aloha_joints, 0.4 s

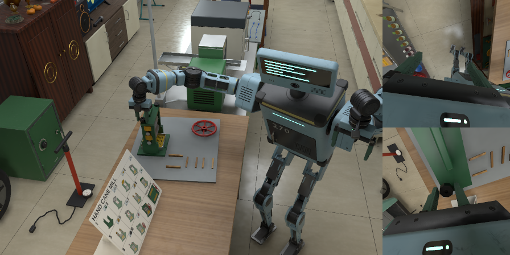R joints -44 112 77 54 93 -99 -40, 489 -658 258, 0 1 -100, -42 91 0, 38. L joints 20 130 42 103 -42 106 -142, 348 333 494, 0 0 -100, 0 -100 0, 110. Torso joints 418. Base. Camera 1457 558 1390, -58 -53 -62, -65 76 -3
[0.343, 2.267, 0.725, 1.799, -0.728, 1.846, -2.483, 1.00, -0.772, 1.948, 1.342, 0.941, 1.621, -1.727, -0.702, 0.34, 0.418, 0.000, 0.000, 0.000]

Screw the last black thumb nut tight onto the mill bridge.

[0.343, 2.266, 0.724, 1.800, -0.728, 1.846, -2.483, 1.00, -0.783, 1.951, 1.360, 0.934, 1.612, -1.737, -1.551, 0.34, 0.418, 0.000, 0.000, 0.000]
